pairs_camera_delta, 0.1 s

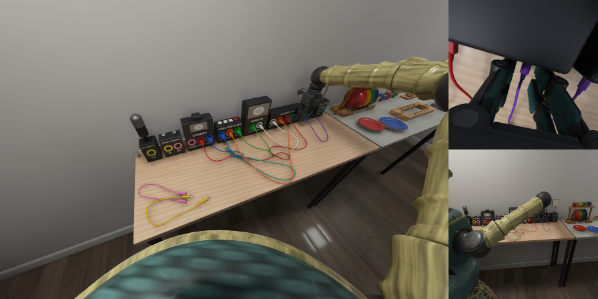R 469 -198 894, -1 69 73, 93 -26 26, 26. Base. Head 5 46. Camera 1415, 0 -70 -72

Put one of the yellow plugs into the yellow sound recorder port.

position x=+1 y=-1 z=-2 | base forward=+0 left=+0 turn_left=+0.0
